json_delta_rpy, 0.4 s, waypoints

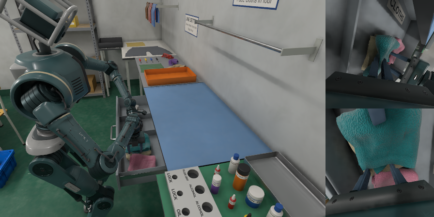R 344 -62 717, -1 5 -100, 100 -1 -1, 56. L 365 50 740, 9 -73 -68, 9 -67 73, 10. Base. Camera 327 -861 1472, 18 83 -52, 98 -22 0

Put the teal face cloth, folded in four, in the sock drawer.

{"right": {"position": {"x": 0.4, "y": -0.1, "z": -4.7}, "rotation": {"roll": -0.4, "pitch": -0.2, "yaw": 0.0}}, "left": {"position": {"x": -0.1, "y": 0.1, "z": 0.1}, "rotation": {"roll": -0.5, "pitch": -0.2, "yaw": -0.2}, "grip": 0.07}, "base": {"forward": -0.3, "left": 0.0, "turn_left": 0.0}}
